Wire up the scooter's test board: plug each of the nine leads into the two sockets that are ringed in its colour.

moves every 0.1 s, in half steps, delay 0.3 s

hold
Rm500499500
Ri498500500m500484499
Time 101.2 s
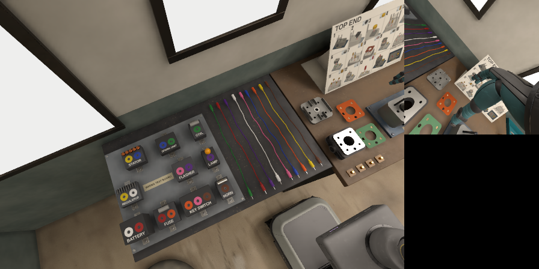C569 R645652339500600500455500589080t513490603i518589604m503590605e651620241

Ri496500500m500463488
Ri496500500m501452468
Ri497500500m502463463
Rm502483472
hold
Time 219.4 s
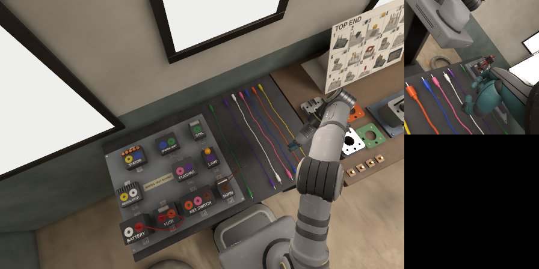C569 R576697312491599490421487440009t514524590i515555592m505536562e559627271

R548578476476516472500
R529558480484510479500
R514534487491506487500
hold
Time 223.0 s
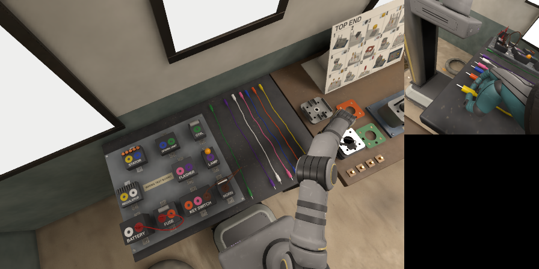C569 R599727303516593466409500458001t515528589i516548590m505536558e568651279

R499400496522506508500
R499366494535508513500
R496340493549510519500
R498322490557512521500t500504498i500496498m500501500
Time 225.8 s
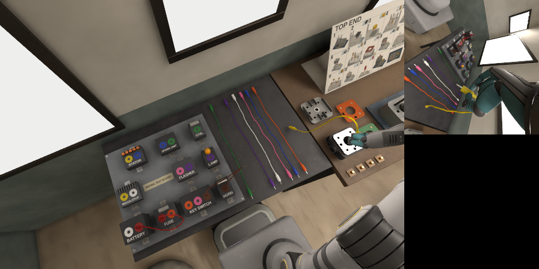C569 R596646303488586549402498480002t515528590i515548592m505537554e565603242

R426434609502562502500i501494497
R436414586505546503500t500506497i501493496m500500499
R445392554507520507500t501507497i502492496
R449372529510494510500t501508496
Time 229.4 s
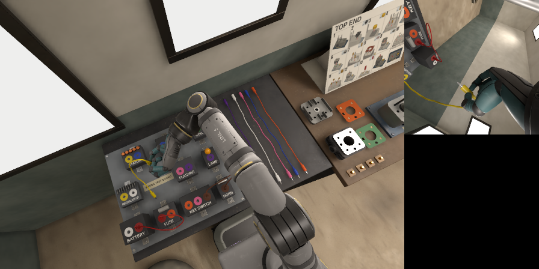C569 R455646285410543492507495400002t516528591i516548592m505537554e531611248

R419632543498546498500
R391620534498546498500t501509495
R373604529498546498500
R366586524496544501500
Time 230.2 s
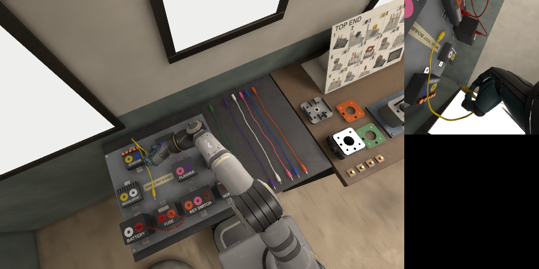C569 R436686303417544534459492409001t516528591i515548592m506537553e521624256

R416528508498528500500
R442516505498520502500
R468506502
Rt500507496i502493496
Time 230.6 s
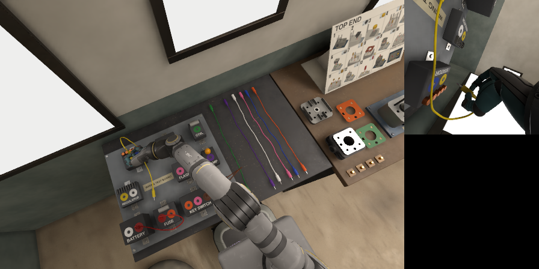C569 R416696307426545551439490421001t516528590i515548592m506537553e512635256

Rt500505498i501495498
R498498500t500504498i501496498
Rm500500501
hold
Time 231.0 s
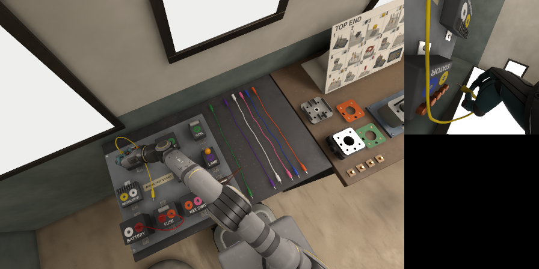C569 R409698307431545557433489427001t516528590i515548592m506537553e509639255

hold
hold
hold
hold
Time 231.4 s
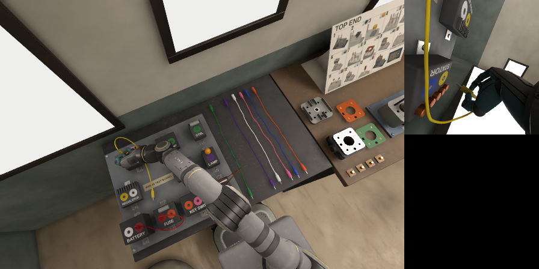C569 R408698307431545557433489427001t516528590i516548592m506537553e508640255

R504496501
hold
hold
R502498500
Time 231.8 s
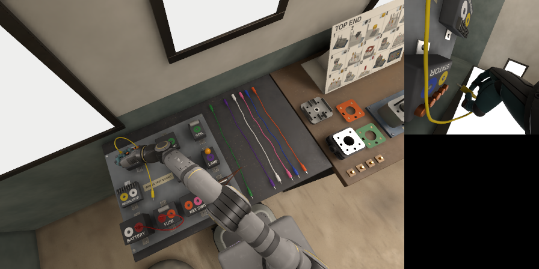C569 R408698307431545557433489427002t516528590i516548592m505537554e508640255

hold
hold
R502502498506506501500
R503504495515514501500
R504510491527526501500
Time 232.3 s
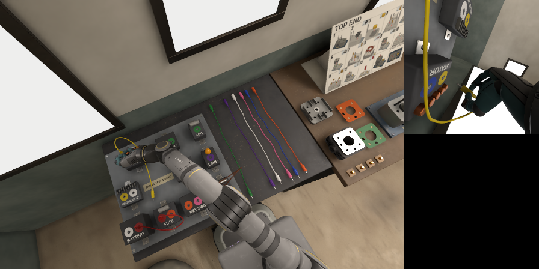C569 R408698307431544557433489427002t516528590i516548592m505537554e509639255

R506516487535534499500
R507526486532534498500
R508532490526528497500
R507532496516518499500t499504498
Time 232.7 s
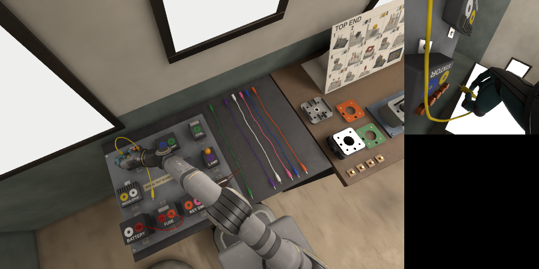C569 R408698307436538566427494432002t516528590i516548592m505537554e508637254

R504528501
R502520502
R502512502
hold
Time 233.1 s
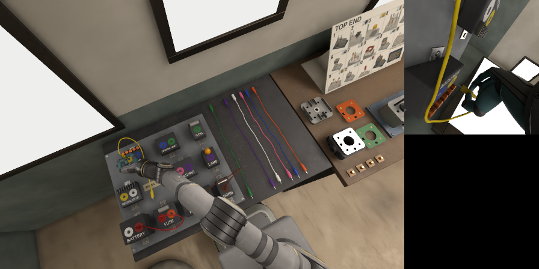C569 R410703306446529579418504443002t515528590i516548592m505537554e505636248

hold
Rt501504498i500495497
Rt502505498i501494496
Rt502504498i501495497
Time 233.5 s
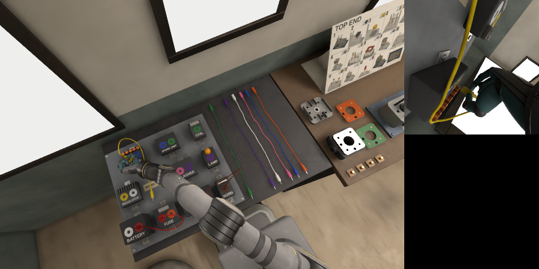C569 R410705306447528580417504444002t514528590i516548592m505537554e504638248

hold
Ri500496498
hold
hold
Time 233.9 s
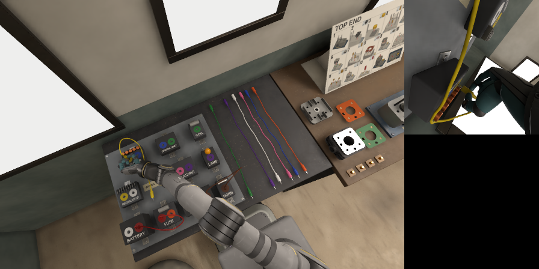C569 R410705306447528580417504444002t515528590i516548592m506537554e504638248

hold
hold
R505502503t500506498i501495497m500500501
R507504505t501509496i502491495
R507508505t501513494i502488493
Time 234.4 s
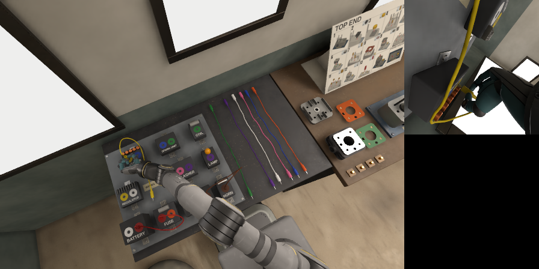C569 R410705306447528580417504444002t515528590i515548592m506537554e504638248

R507512505m500500499
R507518505t501515492i502485490
R505520505t502517490i502482487
R505522505t504519488i503480484
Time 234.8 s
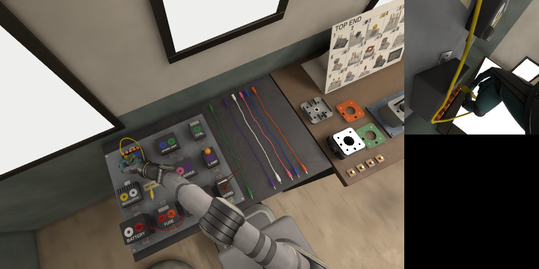C569 R410706306447528580417504444001t515529591i517548592m505537554e504638248

R505520505t505521486i505479482
R505522505t506523484i506477480
R505526505t506524483i506477479
hold
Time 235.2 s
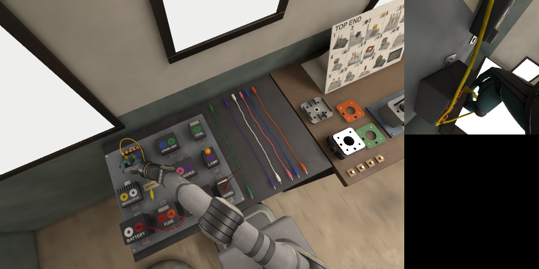C569 R410708306447528580417503444001t513530590i515548592m506537553e504639248

R507522503
R507516503
hold
hold
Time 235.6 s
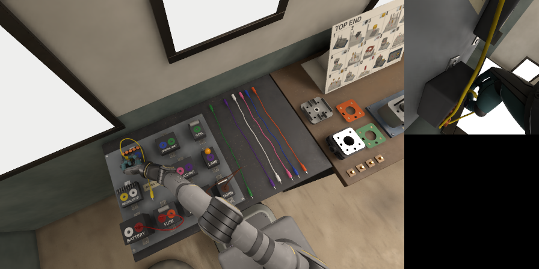C569 R410709306447528580417503444000t513530590i515548592m506537553e503641249

R502506500t505517489i505481486
R497498496t501505498i501494497
R495496497t500499500i500501500
Rt500499500
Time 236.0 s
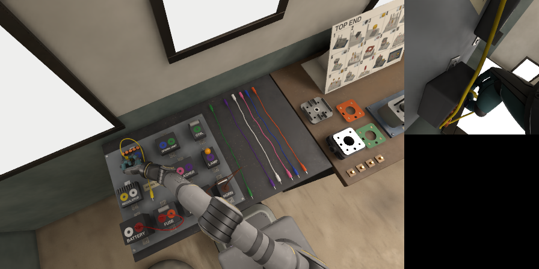C569 R410709306447527580417503444000t513530590i515548592m506537553e503641249

R500494498t500498500i500503500
R503490493t500498500
R507480486498500498500t500495501i499506500m500500502
R514466479495500495500t501495500m500500505
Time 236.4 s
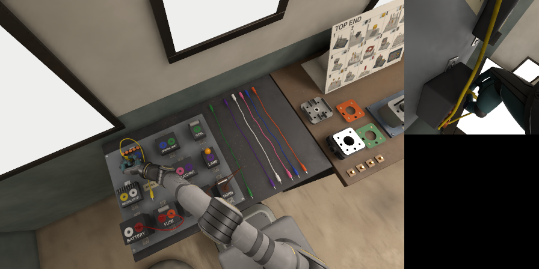C569 R410709306447528580417504444003t512528590i515549592m506537553e503641248

R519450474486500493500t502497499m500499506
R522438469478500490500t502500499i500501499m500499506
R522436469466498491500t501501500m500500504
R520444469454496495500m500500503
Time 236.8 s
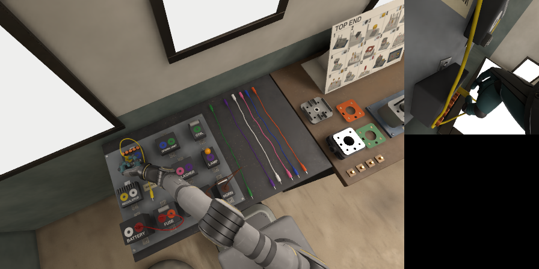C569 R411706303447530579417504444010t513523591i514555592m506537556e504637247

R517464470445496499500
R515484471435494501500
R512502467430494498500e535502542
R511516463425494490500e518512531
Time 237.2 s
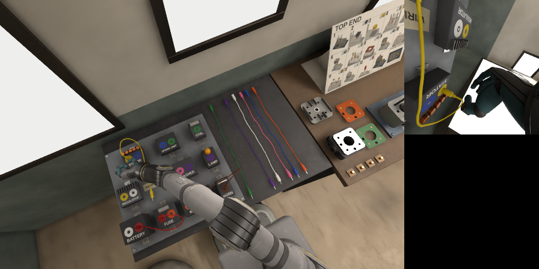C569 R414697298448547571418497443009t514524590i515555591m506536562e511626247

R512526457423494483500e499516515
R511530455424494474500
R513532455426496466500
R511534453429498461500
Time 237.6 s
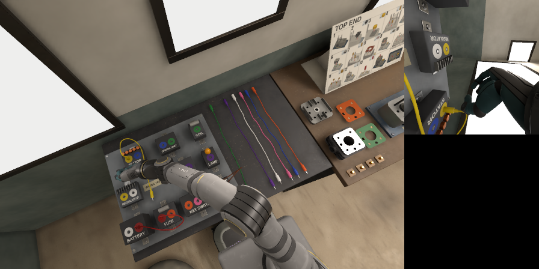C569 R415698291448571546420476445009t514524590i515555591m506536562e517625253

R509532455432504454500
R508530460435508452500
R507526464439512447500
R504522471442516446500
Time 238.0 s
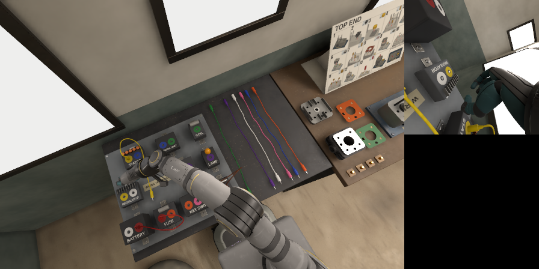C569 R417704283461591512416470454009t514524590i515555591m506536562e513629253

R504518477449518447500
R501514484458518451500
R502510489468516462500
R500506492478512472500
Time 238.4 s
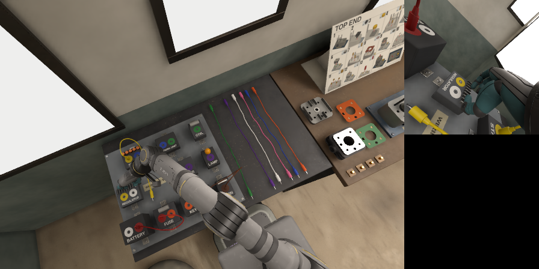C569 R419709276488598481407483468009t514524590i515555591m506536562e506638251

R501502496489508484500
hold
hold
R502500502
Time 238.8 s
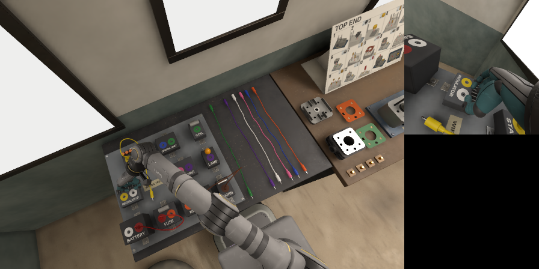C569 R419710274507593465403499478009t514524590i515555591m506536562e502651252

hold
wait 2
R509488502500502500500
R518478507502504502500
R536470515507510503500
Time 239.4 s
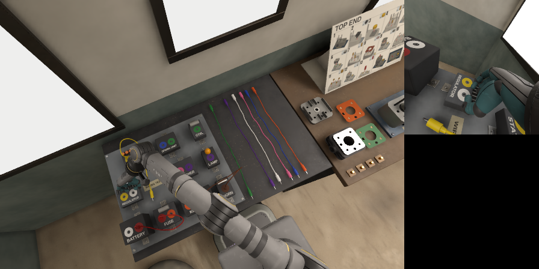C569 R419710273508593464402500479009t514524590i515555591m506536562e502653252

R556470524511514502500
R573486530513516502500
R577506530515516501500
R564522524510512500500
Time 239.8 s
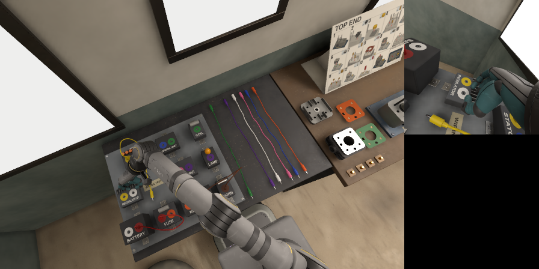C569 R422708275506594465402500482009t514524590i515555591m506536562e503647251

R544528516508510500500
R524522509
hold
hold
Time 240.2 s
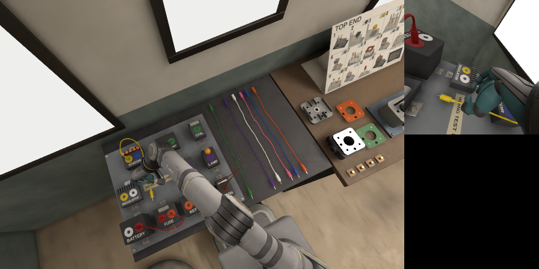C569 R433708280502596471400500490009t514524590i515555591m506536562e508632249

hold
R500500500
hold
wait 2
R504504487487500498500
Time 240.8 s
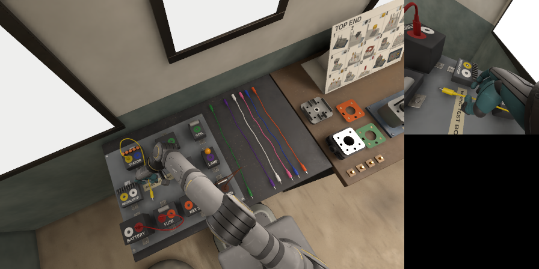C569 R435711280502596473400500492009t514524590i515555591m506536562e509630249

R505512475475502499500
R506526466469504498500
R504540469469504498500
R504548479
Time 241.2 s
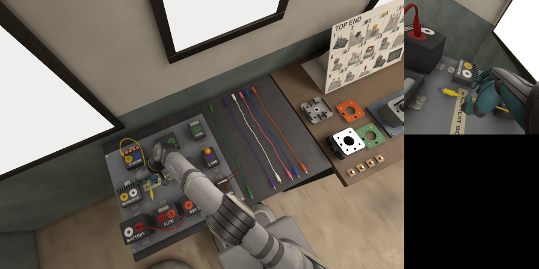C569 R435711279502595470400500492009t514524590i515555591m506536562e509631249

R502548489488500500500e496536521
R501538496
R502526500498500500500
hold
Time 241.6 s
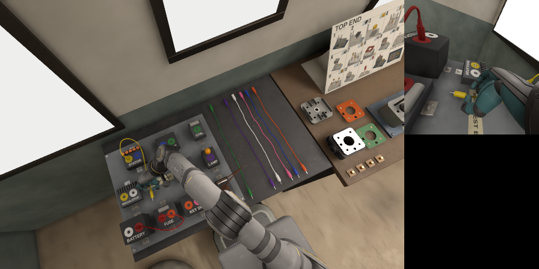C569 R435717274503590456400500494009t514524590i515555591m506536562e508635252

hold
hold
hold
hold
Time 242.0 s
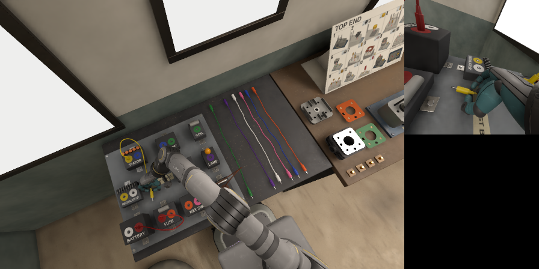C569 R435722274503589455400500494009t514524590i515555591m506536562e508639254

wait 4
R500502500
hold
hold
hold
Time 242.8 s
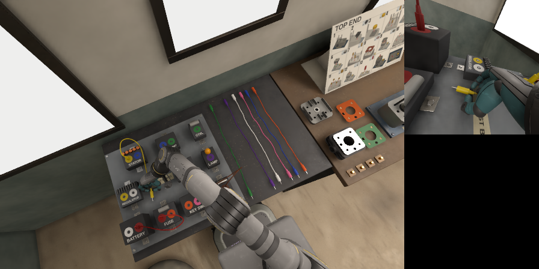C569 R435722274502589455400500494009t514524590i515555591m506536562e508639254

Rt501504500i501495500
hold
hold
R502498500t500502500i500495500
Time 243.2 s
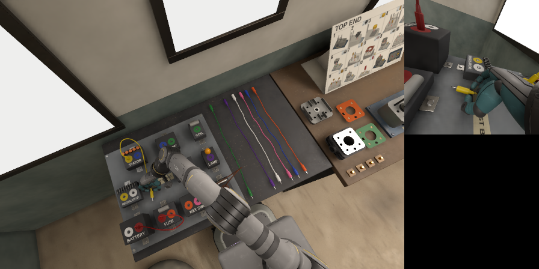C569 R435722274502589455400499494009t514524591i515555591m506536562e508639254

Rt500502500i500495500
Ri500495500
Rt500498500i500499500
Rt500501498i501498498
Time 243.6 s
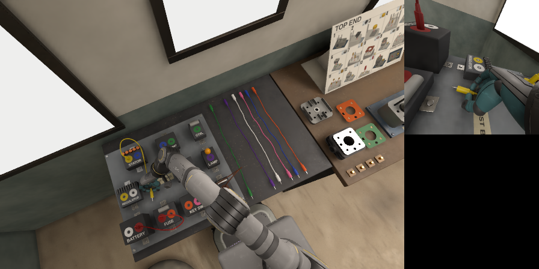C569 R435722274503589455400500494002t515528591i515549592m506536562e507639254

Rt500504497i501496497m500500498
Rt500507497i501493497m500500497
R502496502500502500500
R504490501500504500500m500500497
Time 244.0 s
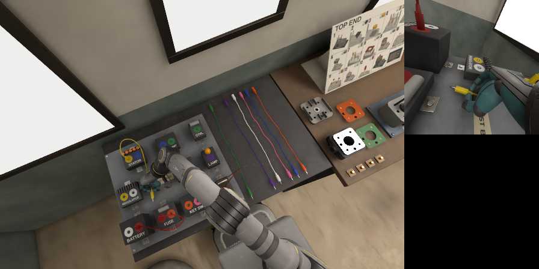C569 R435722274503589455400500494001t515527590i516546591m506536562e507639254

R513486506500516500500t501507497m500500497
R527484513500532500500
R538490519500546500500m500500497
R543500520500550500500
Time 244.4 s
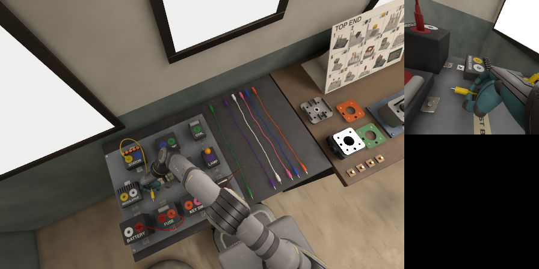C569 R436721274502589455400500495001t514528590i515546592m506536558e508638253

R538510517500542500500
R525514511m500500498
R513512506500512500500t501504499i501497498m500500499
Rt500499500i500499500m500500501
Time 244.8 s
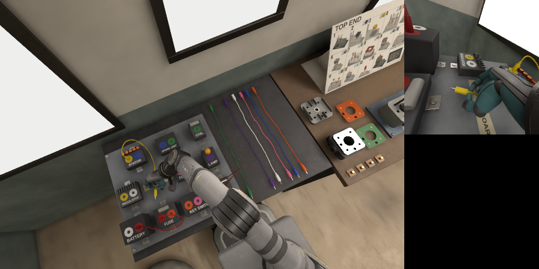C569 R440720276491589455402500519001t514528590i515546592m506536555e512630252

Ri500501500
Rt500498500i500502500m500500501
R502500500t500497500i500503500
Rt500494500i499509500m500500503
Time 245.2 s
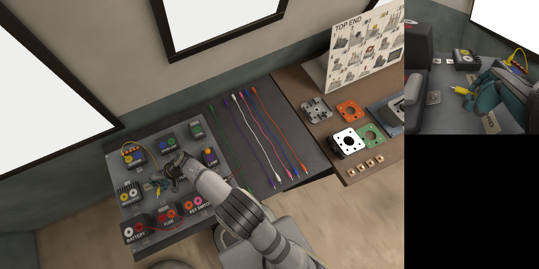C569 R442722277488589456404500527001t515527591i516546592m506536555e513628252

Rt500497500i499507499m500500505
Rt500499500m500500505
Rt500501500m500500504
hold
